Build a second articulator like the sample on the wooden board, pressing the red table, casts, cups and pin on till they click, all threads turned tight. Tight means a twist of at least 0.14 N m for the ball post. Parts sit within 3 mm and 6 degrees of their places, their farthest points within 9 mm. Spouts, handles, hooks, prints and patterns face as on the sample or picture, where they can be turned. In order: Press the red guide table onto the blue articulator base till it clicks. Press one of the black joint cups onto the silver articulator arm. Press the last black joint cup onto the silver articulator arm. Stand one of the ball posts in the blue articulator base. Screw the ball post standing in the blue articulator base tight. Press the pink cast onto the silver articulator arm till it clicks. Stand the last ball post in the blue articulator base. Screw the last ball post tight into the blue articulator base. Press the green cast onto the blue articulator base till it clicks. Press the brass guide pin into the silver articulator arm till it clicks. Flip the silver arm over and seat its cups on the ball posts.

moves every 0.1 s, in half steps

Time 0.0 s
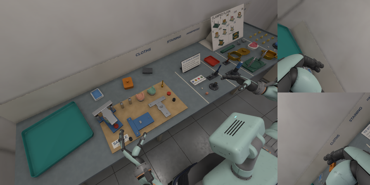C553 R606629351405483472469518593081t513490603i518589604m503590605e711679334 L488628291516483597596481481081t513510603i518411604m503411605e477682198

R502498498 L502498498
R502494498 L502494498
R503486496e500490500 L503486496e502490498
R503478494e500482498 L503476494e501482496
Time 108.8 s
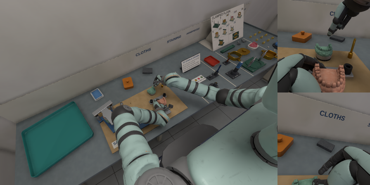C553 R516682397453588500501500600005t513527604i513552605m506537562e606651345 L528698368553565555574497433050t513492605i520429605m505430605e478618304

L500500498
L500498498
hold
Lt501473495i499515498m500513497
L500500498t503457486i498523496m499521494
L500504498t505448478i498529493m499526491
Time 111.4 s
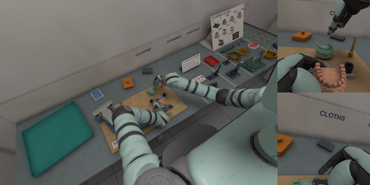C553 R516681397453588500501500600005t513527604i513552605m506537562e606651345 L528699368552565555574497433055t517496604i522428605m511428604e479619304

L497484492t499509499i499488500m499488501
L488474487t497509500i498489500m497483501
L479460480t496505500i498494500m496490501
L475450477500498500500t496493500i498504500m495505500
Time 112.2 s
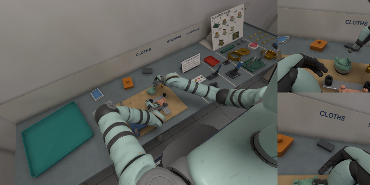C553 R516681397453588500501500600005t513527604i513552605m506537562e606651345 L513686361543567561584496446046t513488604i520430605m506429605e466608301

L431492494496464502500t500495500i500511500m500512500
L431492494496464502500t500497500i500505500m500505500
L431492494496464502500t500498500i500504500m500505500
L431492494496462502500t500501500i500501500m499500500
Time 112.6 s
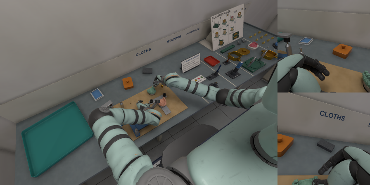C553 R516681397453588500501500600005t513527604i513552605m506537562e606651345 L497685361524569568596496471032t513484604i520439605m505438605e461609297

L433492496496462502500t500491499i499506499m500506499
L431492496496464502500t500499500i500501500m500501500
L431492494496464502500t500492499i500504499m500504499
L431492494496462502500t500502500i501498500m500499500
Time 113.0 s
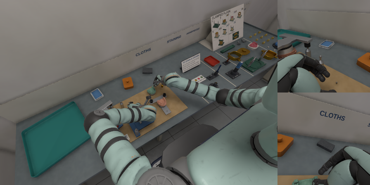C553 R516681397453588500501500600005t513527604i513552605m506537562e606651345 L481684360503572570600497499024t513479604i520442605m505441605e458609294

L431492496496464502500
L431490498496464502500
L435490498494466503500
L443492497496470502500
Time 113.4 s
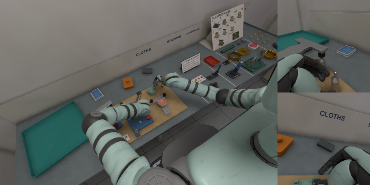C553 R516681397453588500501500600005t513527604i513552605m506537562e606651345 L467683359486574566597498523028t513481604i520440605m505440605e456608293

L459494497498476502500
L475496497498486502500
L490496497498494500500
L498496498500498500500
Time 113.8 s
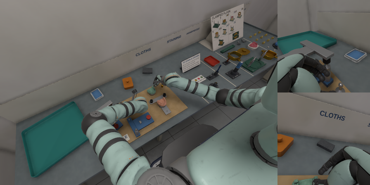C553 R516681397453588500501500600005t513527604i513552605m506537562e606651345 L460682359477575562594499535029t513481604i520440605m505440605e456608293

hold
hold
L500504502
L499514506
L497524512
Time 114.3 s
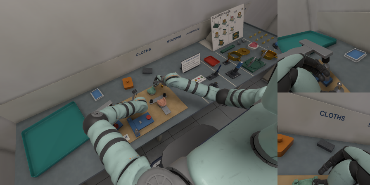C553 R516681397453588500501500600005t513527604i513552605m506537562e606651345 L460684360477575563594499535029t513481604i520440605m505440605e457610293

L496530515
L496530515
L496528513
L497522510
